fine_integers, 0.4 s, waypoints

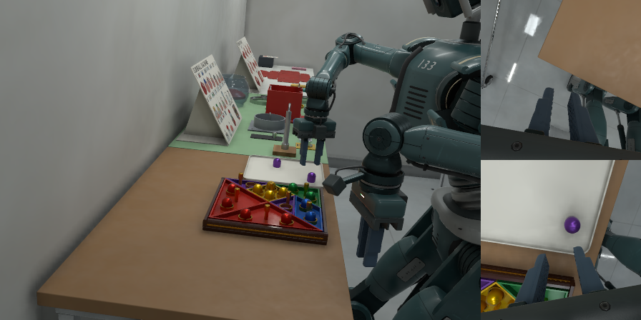R 321 -212 79, 0 0 -100, -92 -39 0, 33. L 244 395 121, 0 -1 -100, 24 -97 0, 20. Base. Camera 401 1148 517, 8 -94 -32, -99 -11 8
32106,-21223,7874,-26132,17352,28,3330,24410,39503,12130,31146,3753,-78,2007,0,0,0

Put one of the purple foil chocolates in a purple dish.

30878,-24405,5341,-26177,17388,37,3330,24395,39507,12141,31157,3753,-72,2007,13,-1,0
